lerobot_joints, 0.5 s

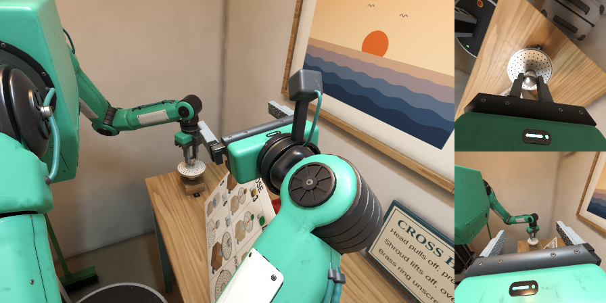R joints 0 49 24 128 135 -74 124, 387 -272 1395, 9 99 -7, 98 -8 17, 110. L joints 17 27 -35 116 34 -111 -20, 452 181 1010, 1 0 -100, 91 41 1, 29. Torso joints 877. Base. Camera 204 -585 1571, 39 74 -55, 90 -43 5
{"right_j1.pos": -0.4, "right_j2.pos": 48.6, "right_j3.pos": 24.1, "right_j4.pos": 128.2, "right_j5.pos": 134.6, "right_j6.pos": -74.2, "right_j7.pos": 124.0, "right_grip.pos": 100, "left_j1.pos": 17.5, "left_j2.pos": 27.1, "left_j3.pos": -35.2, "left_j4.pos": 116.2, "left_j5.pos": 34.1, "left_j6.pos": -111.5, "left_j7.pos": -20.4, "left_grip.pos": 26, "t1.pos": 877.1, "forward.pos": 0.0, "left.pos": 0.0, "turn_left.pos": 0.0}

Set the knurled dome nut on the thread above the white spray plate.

{"right_j1.pos": -0.4, "right_j2.pos": 48.6, "right_j3.pos": 24.1, "right_j4.pos": 128.2, "right_j5.pos": 134.6, "right_j6.pos": -74.3, "right_j7.pos": 124.0, "right_grip.pos": 100, "left_j1.pos": 19.0, "left_j2.pos": 29.5, "left_j3.pos": -38.9, "left_j4.pos": 114.9, "left_j5.pos": 36.1, "left_j6.pos": -107.8, "left_j7.pos": -18.0, "left_grip.pos": 18, "t1.pos": 877.2, "forward.pos": 0.1, "left.pos": -0.1, "turn_left.pos": 0.0}
